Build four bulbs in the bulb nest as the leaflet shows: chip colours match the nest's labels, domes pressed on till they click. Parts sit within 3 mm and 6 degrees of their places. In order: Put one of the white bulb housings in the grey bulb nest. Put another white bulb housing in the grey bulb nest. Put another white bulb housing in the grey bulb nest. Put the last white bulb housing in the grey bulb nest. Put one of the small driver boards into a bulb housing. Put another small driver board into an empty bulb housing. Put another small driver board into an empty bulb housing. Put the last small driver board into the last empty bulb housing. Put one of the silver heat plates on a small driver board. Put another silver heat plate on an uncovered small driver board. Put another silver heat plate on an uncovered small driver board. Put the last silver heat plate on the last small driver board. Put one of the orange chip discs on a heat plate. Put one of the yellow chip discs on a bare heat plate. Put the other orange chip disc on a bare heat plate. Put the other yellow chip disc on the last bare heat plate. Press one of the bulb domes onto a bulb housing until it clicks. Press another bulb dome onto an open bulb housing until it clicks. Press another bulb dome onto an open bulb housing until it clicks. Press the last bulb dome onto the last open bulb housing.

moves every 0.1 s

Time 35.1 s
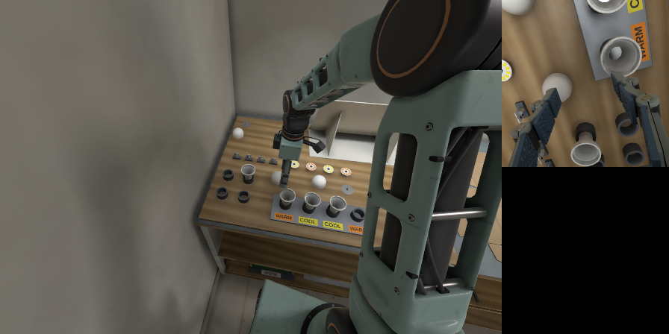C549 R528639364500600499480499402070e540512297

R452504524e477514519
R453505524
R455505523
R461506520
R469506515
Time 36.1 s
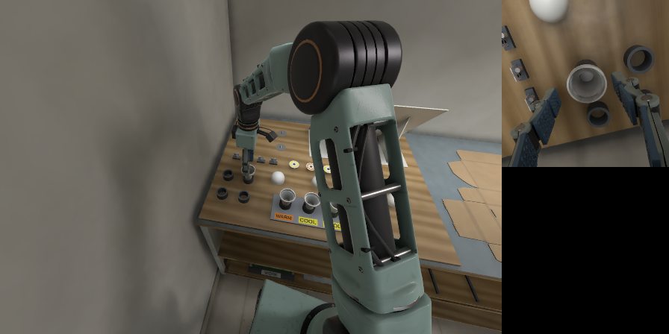C549 R499643379500600500480500402070e525525310

hold
R500500500
hold
R500503500
R499509499
R499513499
R500513500
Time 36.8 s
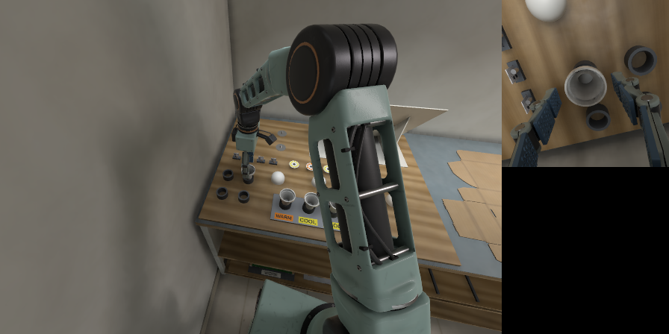C549 R499647378500600500480500402070e525526311

R500510500
R500507500
R500504500
hold
hold
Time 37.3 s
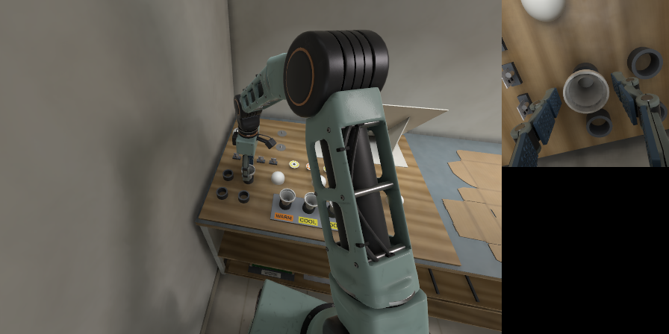C549 R499650379500600500480500402070e525528313

R500499500500500500479
hold
hold
hold
hold
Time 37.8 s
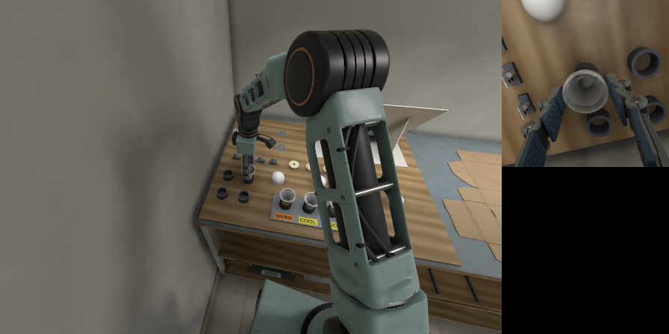C549 R499650379500600500480500402053e525528313

hold
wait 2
R500495500
R500488500
R500478500
R503472501
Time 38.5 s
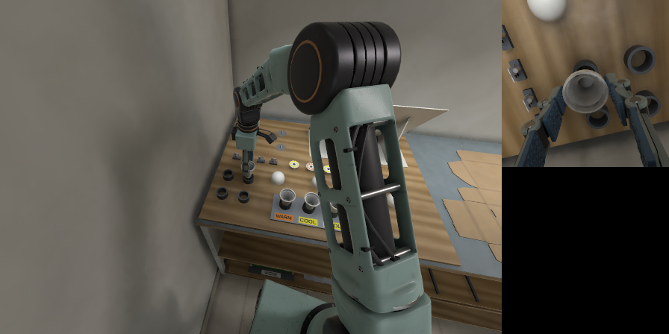C549 R499645379500600500480500402053e525526310

R519472506
R536477510
R546482510
R549484507
R549485504
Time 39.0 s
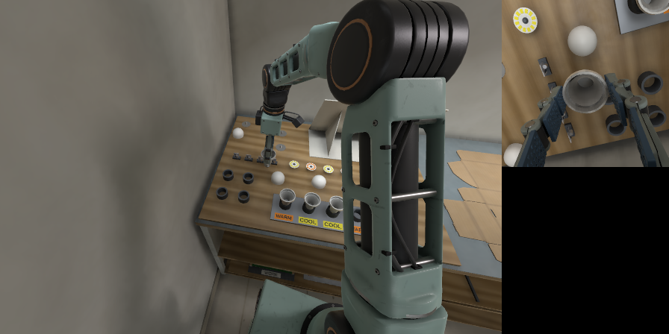C549 R521631383499600500480500402053e535521307

R549487500
R549488497
R549489493
R549490489e515491487
R548491485
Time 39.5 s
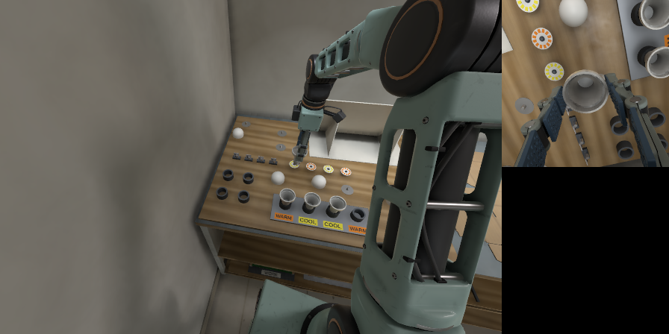C549 R545626379500600500480500402053e546516301

R547492481
R546494477
R544496474
R541498471
R540500467
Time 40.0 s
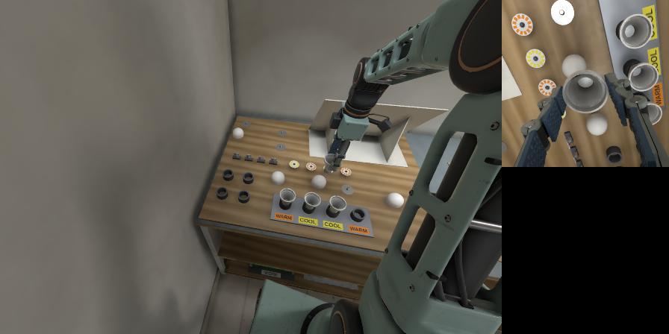C549 R570623366500600500480500402053e554510291

R537502465
R534506463
R531510462
R527515461
R523520464
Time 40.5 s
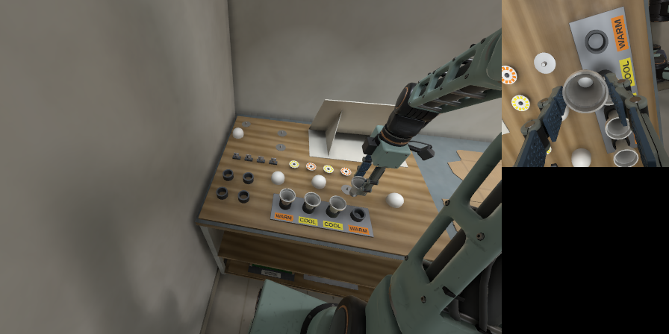C549 R588627346500600500480500402053e558506281

R518523472
R511523481
R506520489
R503514495
R501507499
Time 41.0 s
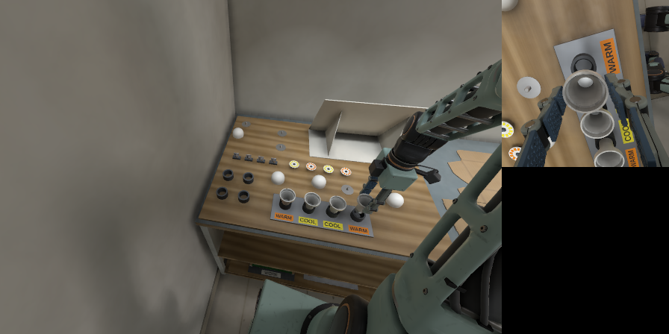C549 R594639336500600499480499402053e563507282

R500502500
hold
hold
R504502500
R507506499
R506509499
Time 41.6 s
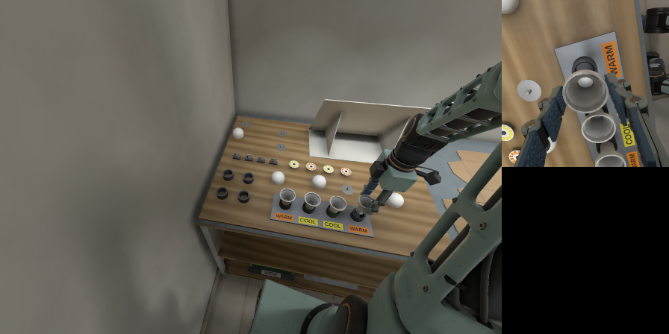C549 R595640336500600500480500402053e564508283

R503511500
R500513500
R500514500
R500512500
R500507500501500500500
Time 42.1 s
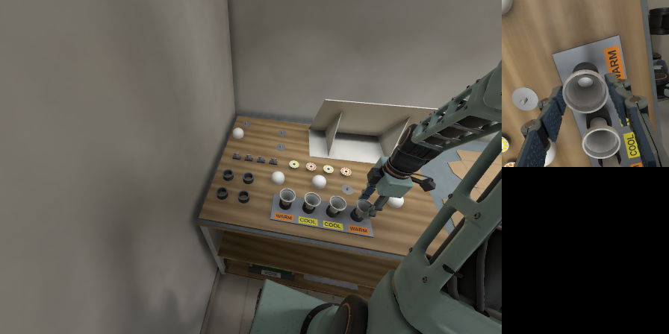C549 R596647336500600499480499402053e567511287

R499503500
R500501500
R500500500
hold
R500500500500500500511
hold
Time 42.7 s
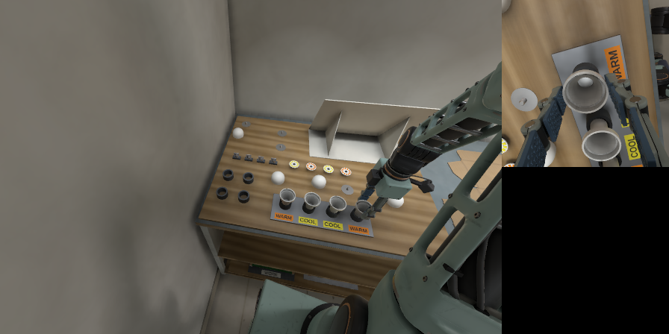C549 R596648336500600500480500402054e567511287

hold
hold
R500499500
R500494500
R499488501
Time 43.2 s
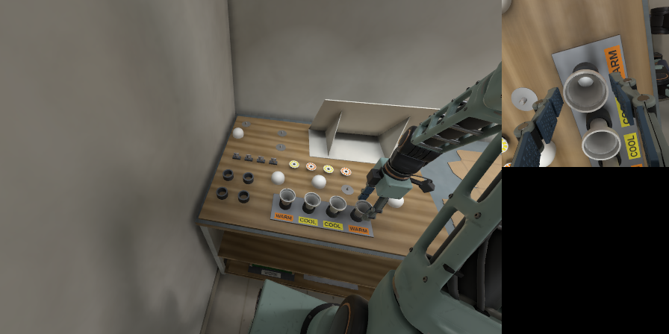C549 R596647335500600500480500402065e567510286

R496483507
R490482516500500500461e488497501
R481488528
R473493539
R468498542
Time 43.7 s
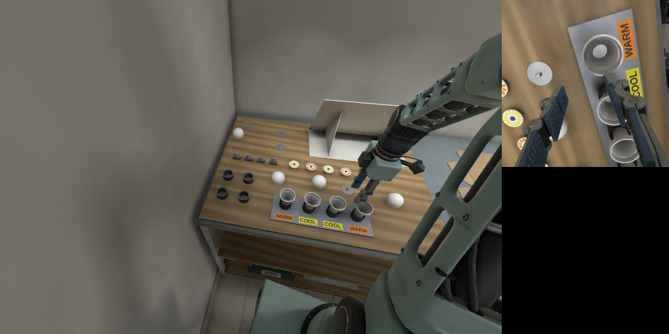C549 R589640347500600500480500402044e561510289

R465500542
R464502539500500500500
R463503538
R462503537
R460504537
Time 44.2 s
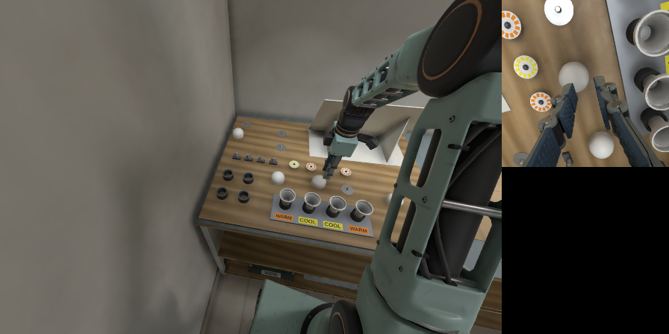C549 R569640369500600500480500402026e554517301

R459505535
R459506533
R458507532
R457508531
R458510530
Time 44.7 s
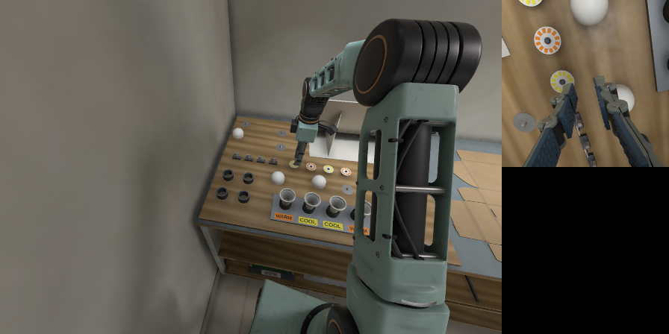C549 R545644388500600500480500402026e545527314

R459511528e477524520
R465512523
R472511518
R482509513
R489508509
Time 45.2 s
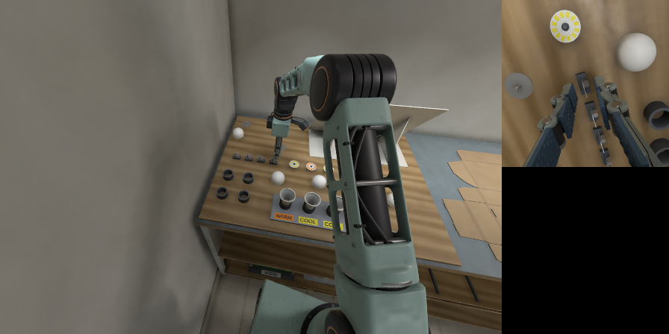C549 R528649399500600500480500402026e536538322

hold
R499501501
hold
hold
R499504500504500499488
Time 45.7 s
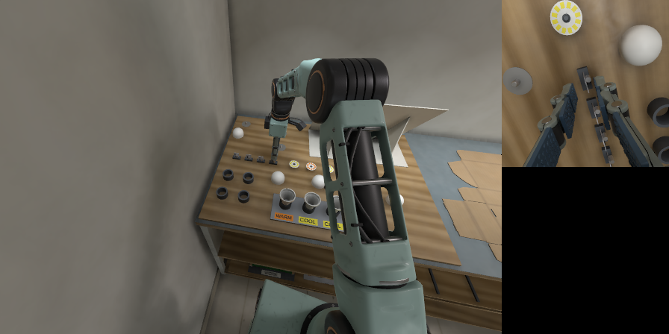C549 R527651401500600500480500402026e535540323

R498508498507500499500
R498509498505500499500
R499508499
R500507500
hold
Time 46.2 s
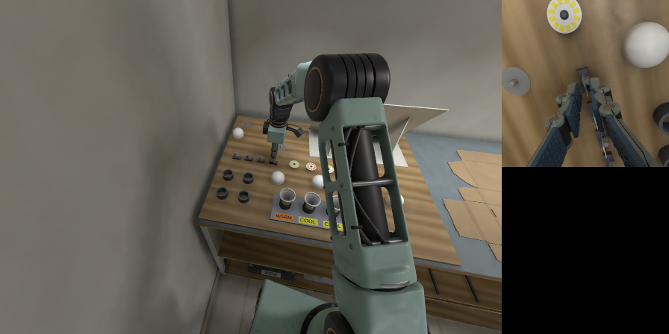C549 R526655400501600507480507402014e534538322

R501501500
R500501500500500500486
hold
hold
hold
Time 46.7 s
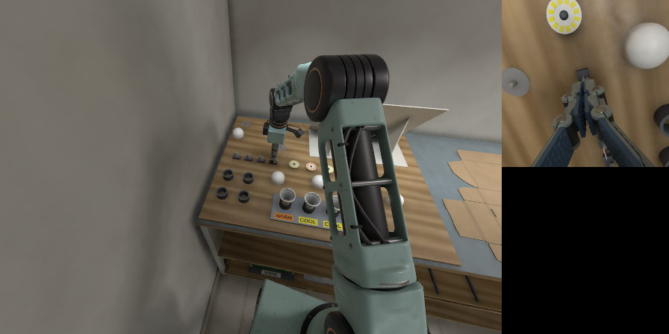C549 R526655400501600507480507402001e534538322

hold
hold
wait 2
R500494500
R501488499
R506483493
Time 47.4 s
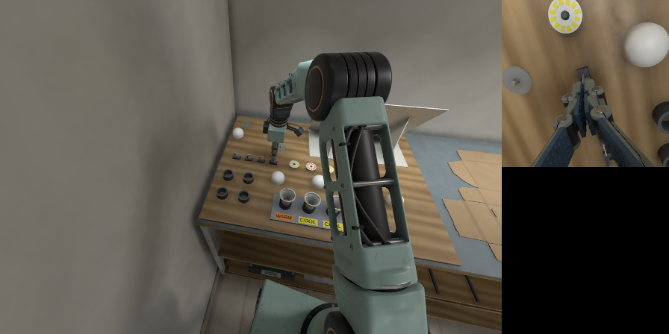C549 R526653400501600507480507402000e534536321

R512480485499500500500
R519479476
R526480469498500501500
R530482465
R530484463498500500500
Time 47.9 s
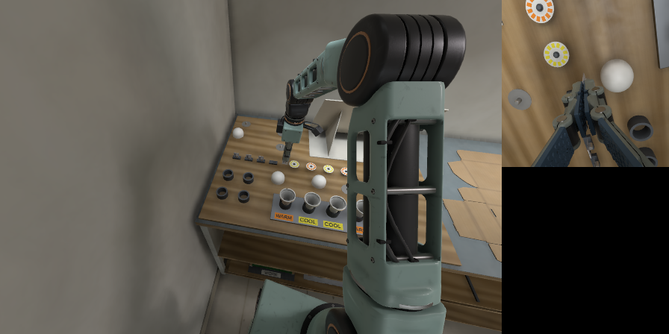C549 R538642386500600506480506402000e541523310

R529486462497500500500
R531487462
R531489463498500500500
R531491463498500500500
R531492462498500500500
